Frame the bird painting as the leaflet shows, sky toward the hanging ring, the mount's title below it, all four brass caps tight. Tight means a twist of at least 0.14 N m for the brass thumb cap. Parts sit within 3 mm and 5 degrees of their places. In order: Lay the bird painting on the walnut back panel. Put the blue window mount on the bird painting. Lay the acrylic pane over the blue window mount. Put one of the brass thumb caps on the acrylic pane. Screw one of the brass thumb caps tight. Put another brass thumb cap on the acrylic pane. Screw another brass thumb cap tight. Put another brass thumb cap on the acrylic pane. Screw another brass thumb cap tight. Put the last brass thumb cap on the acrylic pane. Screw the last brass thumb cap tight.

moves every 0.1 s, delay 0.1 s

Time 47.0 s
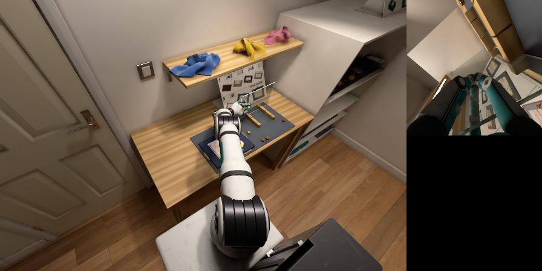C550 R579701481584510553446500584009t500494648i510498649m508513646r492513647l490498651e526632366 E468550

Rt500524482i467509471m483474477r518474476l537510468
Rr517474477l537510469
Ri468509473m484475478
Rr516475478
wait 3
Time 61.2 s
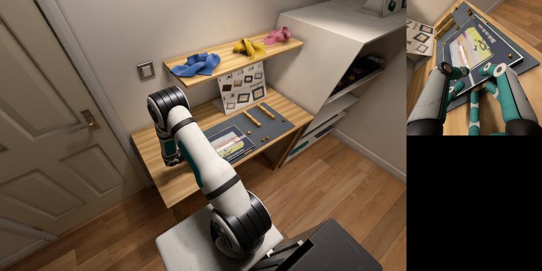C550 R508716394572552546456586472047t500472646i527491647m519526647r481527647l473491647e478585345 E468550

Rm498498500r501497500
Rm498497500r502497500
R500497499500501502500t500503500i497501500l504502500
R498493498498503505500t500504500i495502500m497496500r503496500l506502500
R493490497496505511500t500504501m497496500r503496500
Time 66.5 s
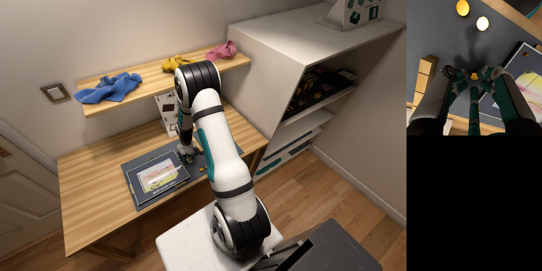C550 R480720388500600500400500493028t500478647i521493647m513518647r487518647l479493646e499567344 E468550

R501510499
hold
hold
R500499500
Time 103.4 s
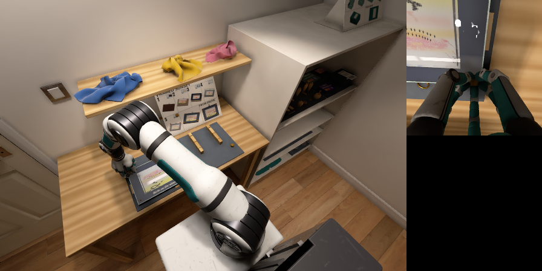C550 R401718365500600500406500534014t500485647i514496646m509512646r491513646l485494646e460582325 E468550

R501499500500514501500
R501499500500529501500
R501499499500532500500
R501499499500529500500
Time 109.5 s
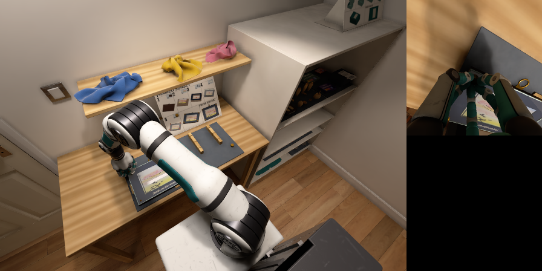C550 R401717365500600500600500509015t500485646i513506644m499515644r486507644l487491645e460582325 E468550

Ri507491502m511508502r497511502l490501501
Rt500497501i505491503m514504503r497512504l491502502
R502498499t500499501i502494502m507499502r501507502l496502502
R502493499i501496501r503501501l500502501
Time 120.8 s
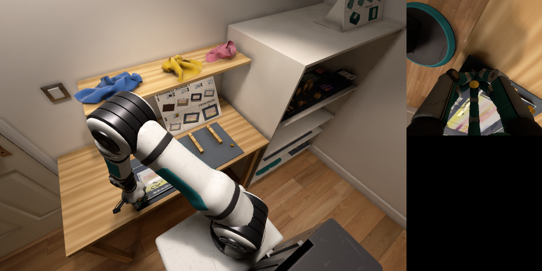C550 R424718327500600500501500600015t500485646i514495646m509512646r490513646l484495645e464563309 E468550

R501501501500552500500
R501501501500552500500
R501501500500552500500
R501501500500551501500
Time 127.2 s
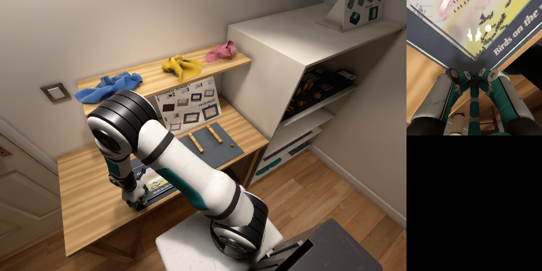C550 R425717327500600500511500401016t500484647i515495646m510513646r491514647l484496647e465563309 E468550

R501499500500552500500
R501499500500552500500r506488493l514502493
R501499500500552500500i489503494
R501499500500551500500
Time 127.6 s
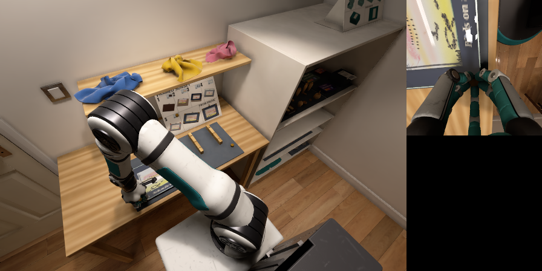C550 R425717327500600499437500422016t500484647i515495646m509513646r492514647l484496647e465563309 E468550

R502499500500551500500
R502499500500552500500
R502500500500552500500
R502500500500551500500m492491494r505488493l514501493
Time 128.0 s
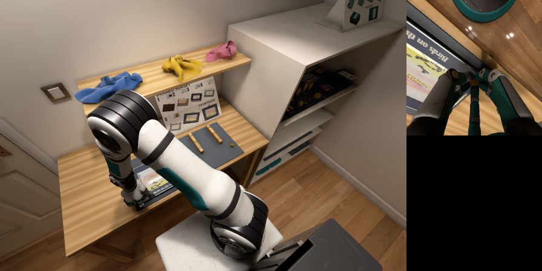C550 R425717327500600500400500490016t500484647i515495646m509513646r492514647l484496647e465563309 E468550

R502499500500551500500
R502499500500552500500
R502500500500552500500
R502500500500552500500
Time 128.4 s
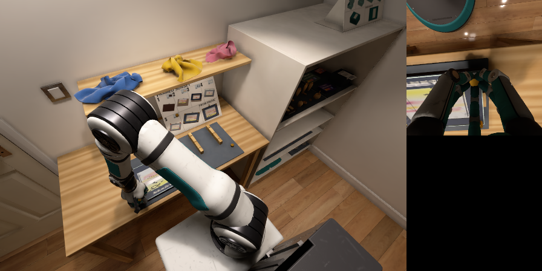C550 R425717327500600500423500564016t500484647i515495646m509513646r492513646l484496647e465563308 E468550

R502499500500552500500
R502499500500552500500
R502500500500551500500
R502500500500551500500
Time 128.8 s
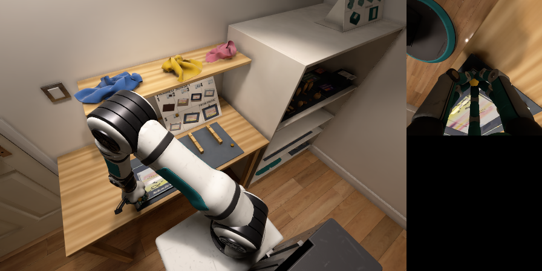C550 R425717327500600500492500600016t500484647i515495646m509512646r491513646l484496647e465563308 E468550

R502499500500552501500
R502499500500552501500
R502500500500552500500
R502500499500552500500
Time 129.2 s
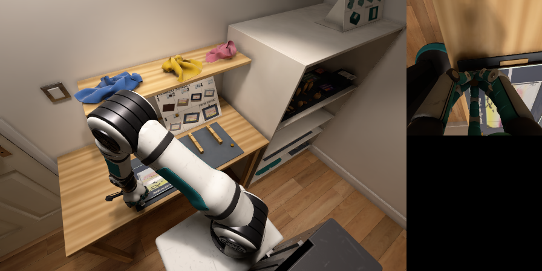C550 R425717327500600500565500576015t500484647i515495646m509512646r491513646l484495647e465563308 E468550

R502499499500551500500i489503493m492493494r504488494
R502499499500551500500
R502500499500552500500
R502500499500542500500
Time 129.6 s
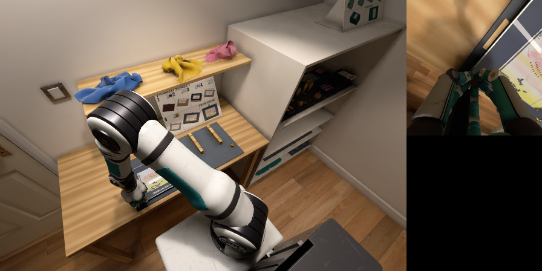C550 R425717327500600500600500507015t500484647i515495646m509512646r491513646l484495647e465563308 E468550

R501499500500521500500
hold
hold
Rt500508496i491502495m495494496r504491495l512501494
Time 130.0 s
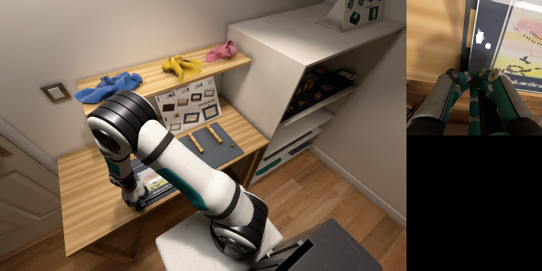C550 R425717327500600500598500478016t500484647i515495646m508513646r490513646l484495647e465563309 E468550

R501499499500498500500t500503499i497501499m498498499r502497499l505501498
R501499499500491500500t500499500i501500500m500501500r499500500l499500500
R501500499501482500500r499500500
R501500500501468500500t500499499i500499499m500500499r499500499
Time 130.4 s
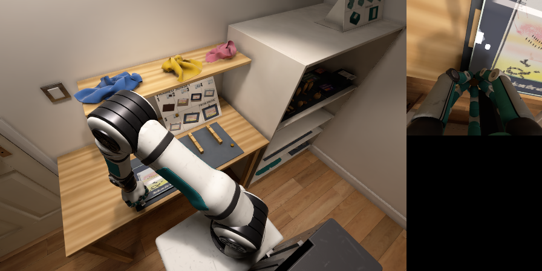C550 R425717327500600500599500488018t500482647i516495646m509514646r490514647l483495648e465563308 E468550

R501499500500455500500i500499500m501500500r500501500l499500500
R501499500499450500500t500498500i502498500m502501500r499503500l497499500
R502499500500449500500t500494500i506497500m504505500r497505500l494498500
R502499500500448501500t500495500i506498500m505505500l495498500
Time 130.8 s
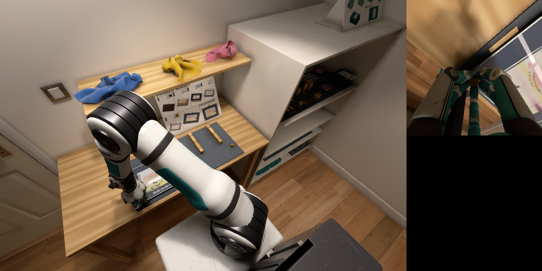C550 R425717327500600500579499561024t500479647i519493646m511516646r488516647l480494647e465563308 E468550

R501499499500448500500i503499500m503503500r498503500l497499499
R501499500500448500500l500500499
R501499500500448500500
R501498500500449500500t500501500
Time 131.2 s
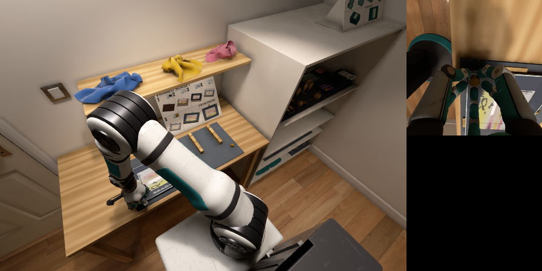C550 R425717327500600500511500599031t500476647i522492646m514519646r486519647l478493646e465563308 E468550

R501498500500449500500
R501499500500448500500
R501499500500448500500
R501499500500448500500
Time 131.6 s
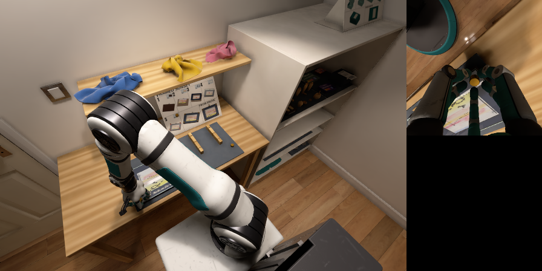C550 R425717327500600500437500578030t500477647i522492646m514519646r486519647l478493646e465563308 E468550

R501499499500449500500
R501499499500449500500
R502499500500448500500
R502499500500448500500
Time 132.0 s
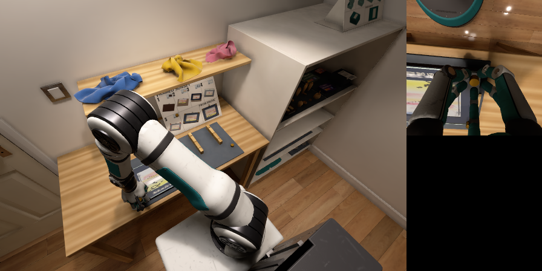C550 R425717327500600500400500510030t500477647i522492646m514519646r486519647l478493646e465563309 E468550

R501499500500448500500
R501499500500448500500
R501499500500449500500
R501499499500449500500
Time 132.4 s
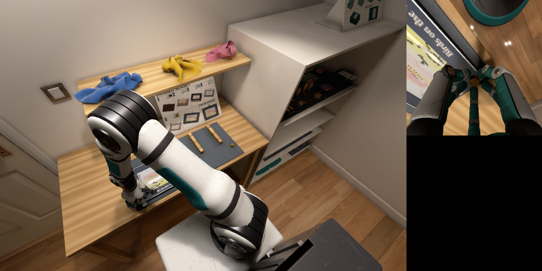C550 R425717327500600500423500436030t500477647i522492646m514519646r486519647l478493646e465563309 E468550

R501499499500448500500
R501499500500448500500
R501499500500449500500
R502499500500449500500
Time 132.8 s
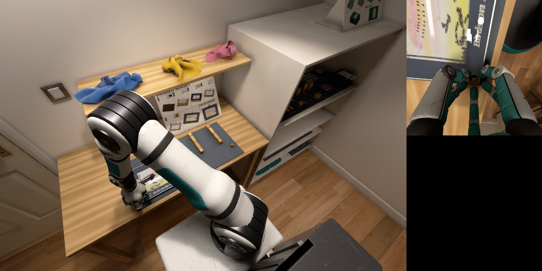C550 R425717327501600500492500400030t500477647i522492646m514519646r486519647l478493646e465563309 E468550

R502499499500448501500
R501499499500448501500
R501498500500448500500
R501498500500459500500
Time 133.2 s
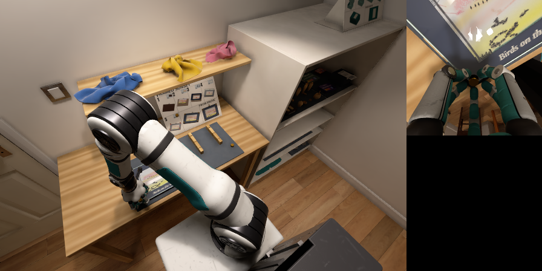C550 R425717327501600500566499425030t500477647i522492646m514519646r486519647l478493646e465563308 E468550

R501499500500480500500
hold
R501499500500499501500
hold
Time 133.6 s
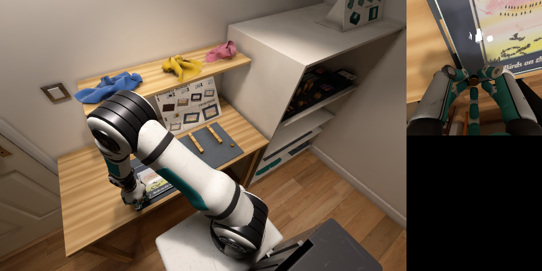C550 R425717327500600500579500438030t500477647i522492646m514519646r486519647l478493646e465563308 E468550

hold
R501499499500501500500t500504500i498501500m499498500r502498500l503501500
Rt500505500i497502500m498497500r503496500l505501500
R501499500500501500500t500505500i496502501r503496500
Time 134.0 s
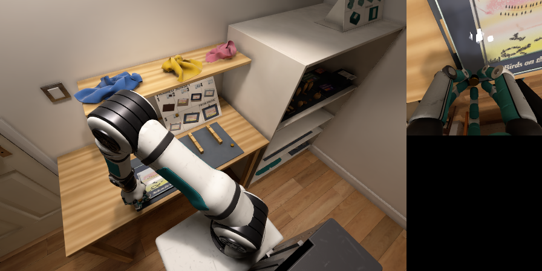C550 R425717327500600500578500438028t500479647i521493646m513518646r487518647l479494647e465563308 E468550

R502499500500503500500t500505500i496501500m497497500r503496500l505501500
R502499500500509500500t500505500i495501500m497497500r503496500l505502500
R501499500500517500500t500501499i495502500m497496500r503496500l505502500
R502500499500532500500t500500499i495502500m498496500r501499499l500500499
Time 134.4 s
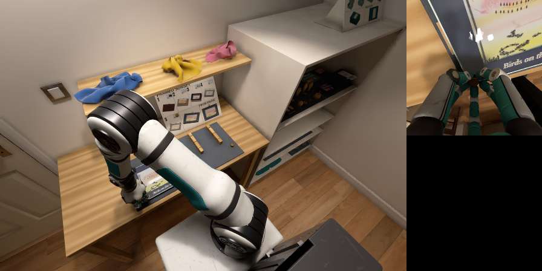C550 R425717327500600500568500427019t500483648i516495647m510515647r490514648l484495648e465563308 E468550

R502500499500545500500t500504498i498501499m499498499r502497498l504501498
R502500500500550500500t500508497i494502496m497496497r504493496l508502496
R501500500500552500500t500511495i490504493m494493494r507489494l513504493
R501500500500552500500t500511494i488504492m493491493r508488492l514504492
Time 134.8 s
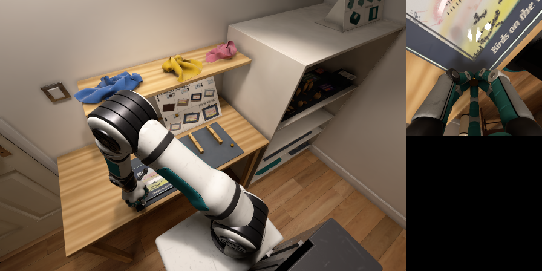C550 R425717327500600500502500400017t500484647i515495646m510513646r491513647l484496647e465563309 E468550

R502499499500551500500t500511495l514503493
R502499499500551500500t500510495i489504494l513503493
R502499499500552500500r507488493
R502499500500552500500
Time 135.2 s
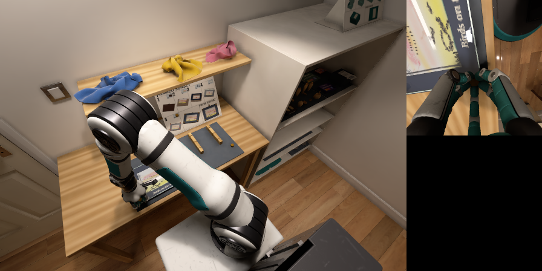C550 R425717327500600500437500422016t500485647i515494646m509513646r491513647l485496647e465563308 E468550

R502499500500552500500
R501499499500552500500
R501499499499551500500
R501499500499551500500
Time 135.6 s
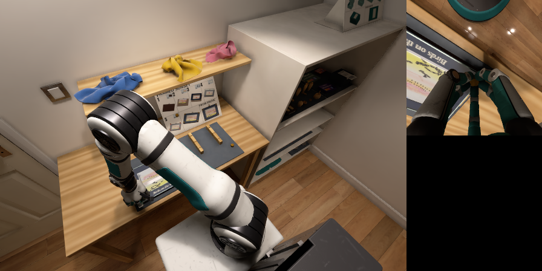C550 R425717327500600500400500500016t500485647i515495646m509514646r491513647l485496646e465563308 E468550

R501499500500552500500
R501499500500552500500
R501499500500552500500
R501499500500551500500i488505493l513502494
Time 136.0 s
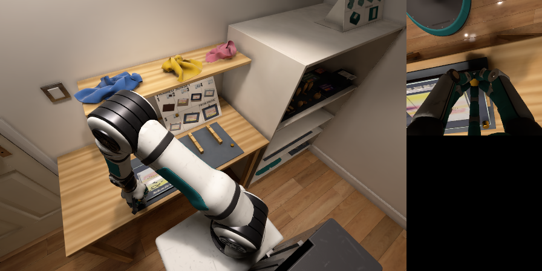C550 R425717327500600500430500571016t500485647i515494646m510514646r491513647l485496646e465563309 E468550

R501499500500551500500
R501499500500552501500
R501500500501552501500
R501500500500552500500
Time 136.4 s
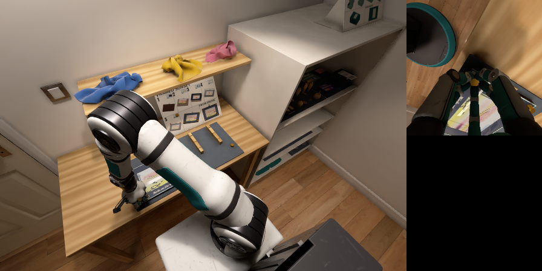C550 R425717327500600500492500600016t500485647i515495646m510513646r491513647l486495647e465563309 E468550

R501499500500552500500
R501499500500551500500
R501500500500551500500
R502500500500552500500
